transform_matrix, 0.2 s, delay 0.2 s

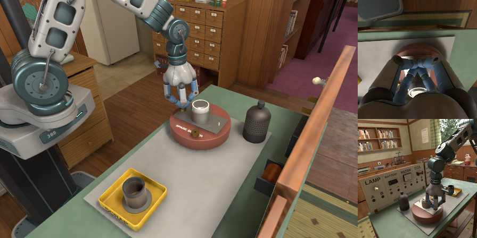R 450 321 101, 9 0 -100, 83 56 7, 2, tips 0 -9 154, 12 0 156, 0 11 156, -10 0 155. Camera 767 -296 584, -37 69 -63, 89 46 -3
matrix: -0.554 0.828 0.089 0.450 0.831 0.556 -0.005 0.321 -0.053 0.071 -0.996 0.101; gripper: 0.002; thumb: 0.000 -0.009 0.154; index: 0.012 0.000 0.156; middle: 0.000 0.011 0.156; ring: -0.010 0.000 0.155

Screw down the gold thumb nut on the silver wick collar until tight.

matrix: 0.373 0.923 0.090 0.449 0.927 -0.374 -0.009 0.318 0.025 0.087 -0.996 0.094; gripper: 0.000; thumb: 0.000 -0.005 0.152; index: -0.001 0.000 0.149; middle: 0.000 -0.002 0.148; ring: 0.002 0.000 0.148
